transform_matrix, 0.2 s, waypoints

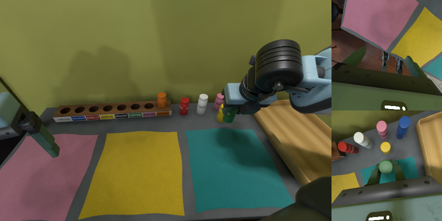R 469 -342 105, 39 -16 -91, -36 -93 1, 33. L 437 176 179, 0 0 -100, 0 -100 0, 110. Base. Head -20 43. Camera 220 -29 424, 69 -25 -68, -35 -94 0
right matrix: 0.851 -0.356 0.386 0.469 -0.320 -0.934 -0.157 -0.342 0.417 0.010 -0.909 0.105; gripper: 0.033
left matrix: 1.000 0.001 0.001 0.437 0.001 -1.000 0.000 0.176 0.001 0.000 -1.000 0.179; gripper: 0.110
base: 0.000 0.000 0.000
head: -0.352 0.751

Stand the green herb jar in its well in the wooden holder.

right matrix: 0.858 -0.332 0.393 0.488 -0.301 -0.943 -0.140 -0.299 0.417 0.002 -0.909 0.106; gripper: 0.028
left matrix: 1.000 0.001 0.001 0.438 0.001 -1.000 -0.001 0.176 0.001 0.001 -1.000 0.179
head: -0.352 0.753
